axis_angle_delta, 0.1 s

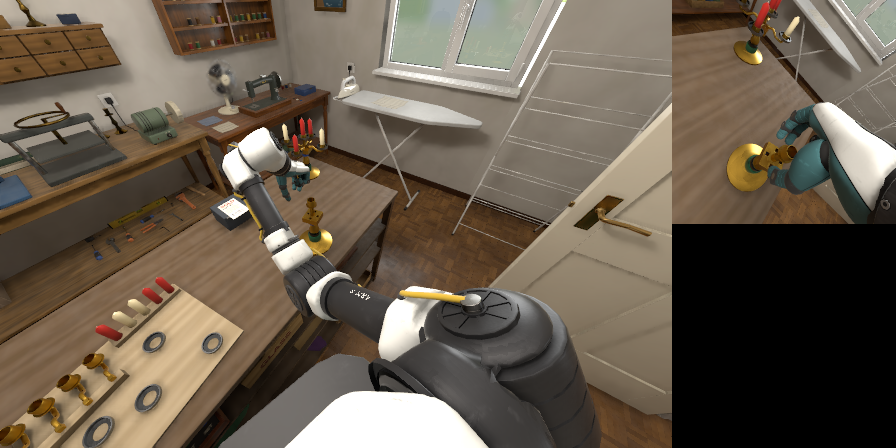R 579 -286 264, 0 0 -100, 53 -85 0, 39, tips 15 20 124, 24 73 125, 6 74 125, -10 40 66, -21 39 60. Base. Head -37 46. Camera 58 -58 696, 55 -42 -72, -61 -79 0

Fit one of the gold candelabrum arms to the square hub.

position: 0.1 0.3 0.1; rotation: -0.97 -0.22 0.00 0.1; gripper: 3.9; thumb: 0.0 0.0 0.0; index: 0.0 0.0 0.0; middle: 0.0 0.0 0.0; ring: 0.0 0.0 -0.1; little: 0.1 -0.1 -0.1
base: -0.3 2.1 4.3
head: 0.1 0.0
